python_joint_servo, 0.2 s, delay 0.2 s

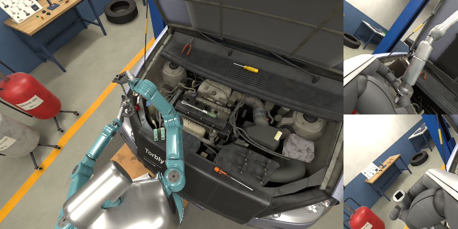R joints 90 24 -19 96 51 -91 99, 585 -141 1395, 38 88 -29, 89 -43 -13, 0, tips 8 53 118, 19 38 118, 6 46 61. L joints 65 6 -63 71 53 -12 82, 607 -168 1069, -3 -99 -14, -100 4 -6, 2, tips 20 -34 106, 18 -58 108, 7 -45 63. Torso joints 303. Base. Camera -35 -241 2006, 46 -13 -88, -38 -92 -7
right.servo_j([1.571, 0.413, -0.323, 1.683, 0.898, -1.590, 1.724])
right.gripper.move(0.000)
right.move_thumb(0.008, 0.053, 0.118)
right.move_index(0.019, 0.038, 0.118)
right.move_middle(0.006, 0.046, 0.061)
left.servo_j([1.142, 0.097, -1.104, 1.234, 0.919, -0.215, 1.429])
left.gripper.move(0.002)
left.move_thumb(0.020, -0.034, 0.106)
left.move_index(0.018, -0.058, 0.108)
left.move_middle(0.007, -0.045, 0.063)
torso.move(0.303)
base.move(0.000, 0.000, 0.000)

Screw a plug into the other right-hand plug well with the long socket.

right.servo_j([1.574, 0.418, -0.316, 1.699, 0.905, -1.605, 1.733])
right.move_thumb(0.017, 0.078, 0.101)
right.move_index(0.022, 0.024, 0.109)
right.move_middle(0.006, 0.045, 0.063)
left.servo_j([1.125, 0.091, -1.078, 1.244, 0.871, -0.229, 1.426])
left.gripper.move(0.000)
left.move_thumb(0.020, -0.040, 0.103)
left.move_index(0.019, -0.051, 0.104)
